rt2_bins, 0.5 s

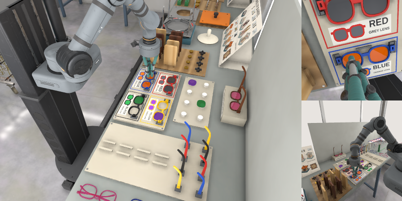R 390 220 22, 1 0 -100, 50 -86 0, 9. Camera 657 -666 768, -20 67 -72, 96 28 0

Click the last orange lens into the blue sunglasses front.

0 128 128 121 128 128 128 236
